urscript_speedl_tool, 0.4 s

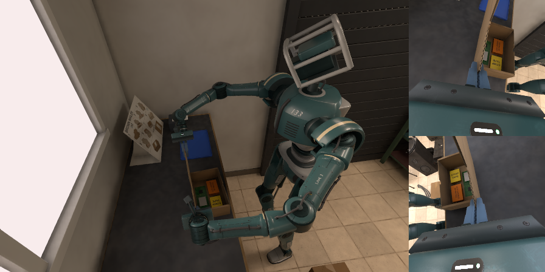R -145 759 775, 14 74 -66, -98 3 -17, 2. L -85 778 471, -15 64 75, 98 -3 21, 2. Base. Camera 944, -4 64 77, 100 6 0

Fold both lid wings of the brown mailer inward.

speedl(in_tool([0.005, -0.046, 0.008, -0.70, -0.01, 0.74]), a=5) # right
rq_move(253) # right
speedl(in_tool([0.003, 0.046, 0.007, 0.77, 0.01, -0.63]), a=5) # left
rq_move(254) # left
set_base([0.000, 0.000, 0.000])
